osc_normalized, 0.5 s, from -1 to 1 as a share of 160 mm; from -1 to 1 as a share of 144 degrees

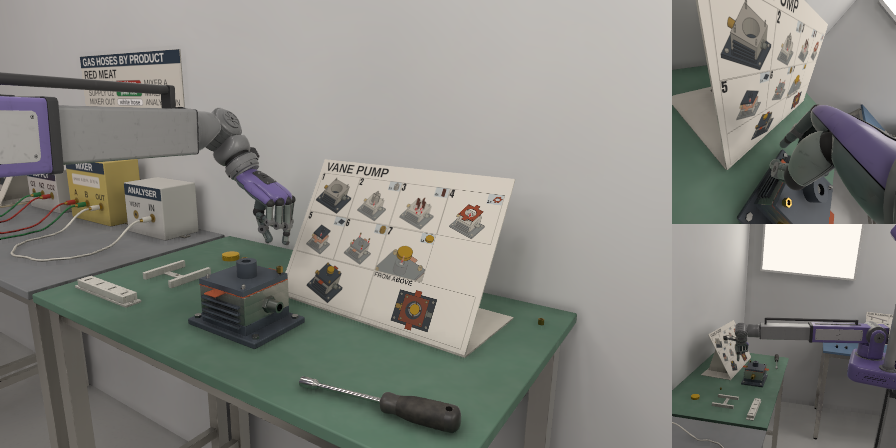R 786 147 957, -1 0 -100, 37 -93 0, 6, tips 15 31 122, 15 68 123, 6 36 86, -8 31 77, -18 32 69. Base. Camera 190 -653 1235, 66 71 -25, 73 -69 -1

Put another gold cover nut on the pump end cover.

[0.340, 0.496, -0.027, 0.001, 0.001, 0.330, 0.88, 0.000, 0.000, 0.000, 0.000, -0.007, 0.000, 0.000, 0.000, 0.000, 0.000, 0.000, 0.000, -0.001, 0.004, 0.006, 0.000, 0.000, 0.000]
